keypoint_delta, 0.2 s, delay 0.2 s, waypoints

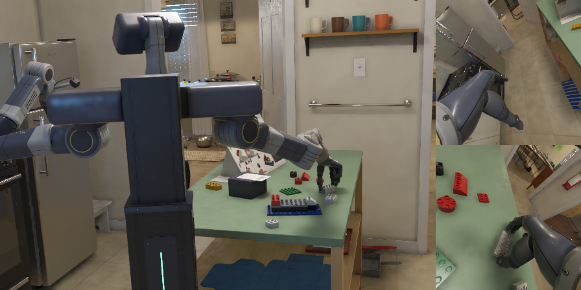R 409 597 1993, 0 100 1, 77 0 64, 68, tips 15 6 124, 24 89 125, 6 89 125, -10 40 66, -21 39 60. L -554 290 1759, 0 100 0, 2 0 -100, 96, tips 15 12 123, 21 -106 124, 4 -106 125, -13 -107 122, -28 -104 102. Base. Camera 1426, -1 20 98, 100 5 0

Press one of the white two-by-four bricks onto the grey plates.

R500506499509500509490500493t500509500i500493500m500493500r500501500l500499500 L500501500499499500499499500 B500501500
